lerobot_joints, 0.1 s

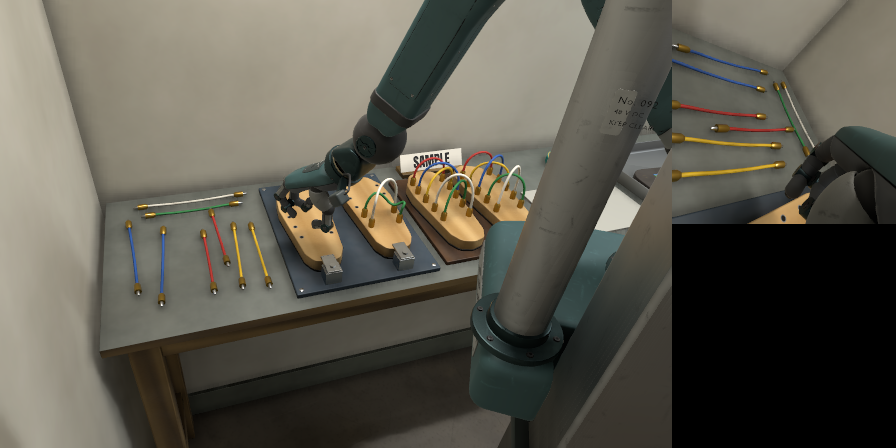R joints -70 35 123 -16 -2, 222 486 75, 3 2 -100, 31 95 3, 20, tips 17 23 106, 17 71 108, 6 44 74. Torso joints 683. Base. Camera -436 279 612, 77 18 -61, 27 -96 6
{"j1.pos": -70.0, "j2.pos": 34.8, "j3.pos": 122.8, "j4.pos": -16.1, "j5.pos": -2.3, "grip.pos": 21, "thumb_x.pos": 16.7, "thumb_y.pos": 22.5, "thumb_z.pos": 105.9, "index_x.pos": 17.1, "index_y.pos": 70.9, "index_z.pos": 107.6, "middle_x.pos": 6.1, "middle_y.pos": 44.1, "middle_z.pos": 74.2, "t1.pos": 682.8, "forward.pos": 0.0, "left.pos": 0.0, "turn_left.pos": 0.0}

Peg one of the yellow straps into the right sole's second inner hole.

{"j1.pos": -75.2, "j2.pos": 38.1, "j3.pos": 118.7, "j4.pos": -15.8, "j5.pos": -1.8, "grip.pos": 20, "thumb_x.pos": 16.7, "thumb_y.pos": 23.2, "thumb_z.pos": 105.9, "index_x.pos": 17.1, "index_y.pos": 67.9, "index_z.pos": 106.6, "middle_x.pos": 6.1, "middle_y.pos": 43.7, "middle_z.pos": 73.3, "t1.pos": 682.8, "forward.pos": 0.1, "left.pos": 0.0, "turn_left.pos": 0.0}
